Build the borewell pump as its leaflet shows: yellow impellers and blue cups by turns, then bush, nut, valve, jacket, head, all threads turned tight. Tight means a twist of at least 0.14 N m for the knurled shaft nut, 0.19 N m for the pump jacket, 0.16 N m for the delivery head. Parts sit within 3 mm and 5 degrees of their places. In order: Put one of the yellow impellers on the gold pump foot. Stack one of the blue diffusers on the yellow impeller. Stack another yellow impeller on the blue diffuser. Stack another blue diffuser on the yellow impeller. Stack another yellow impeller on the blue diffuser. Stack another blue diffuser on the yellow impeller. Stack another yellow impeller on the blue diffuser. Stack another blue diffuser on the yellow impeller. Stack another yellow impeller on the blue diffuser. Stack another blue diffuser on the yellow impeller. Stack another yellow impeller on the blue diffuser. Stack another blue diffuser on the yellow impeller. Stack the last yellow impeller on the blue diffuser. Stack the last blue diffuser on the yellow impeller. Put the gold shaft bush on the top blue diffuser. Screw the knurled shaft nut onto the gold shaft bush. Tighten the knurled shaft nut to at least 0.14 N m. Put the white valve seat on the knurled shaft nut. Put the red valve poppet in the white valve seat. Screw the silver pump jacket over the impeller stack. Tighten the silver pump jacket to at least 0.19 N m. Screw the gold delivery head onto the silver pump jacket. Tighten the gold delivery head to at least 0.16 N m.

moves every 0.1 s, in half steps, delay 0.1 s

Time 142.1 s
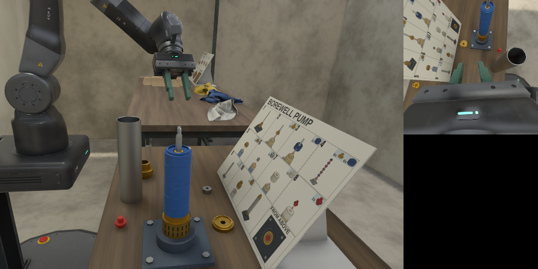C520 R490539425524576440407500463036e406437450

R550548582502502499500
R559548577
R567548567500502500500
R573548558
R581546549
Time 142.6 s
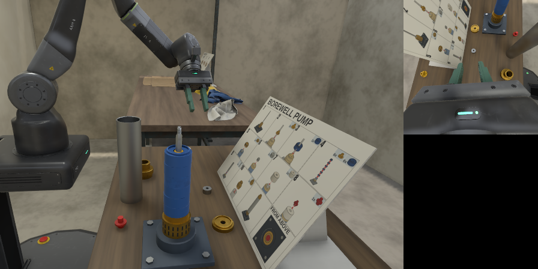C520 R505552447523576440407500464036e426447464

R587544543502500499500
R590542536
R592542528502502499500
R594540522
R596540519
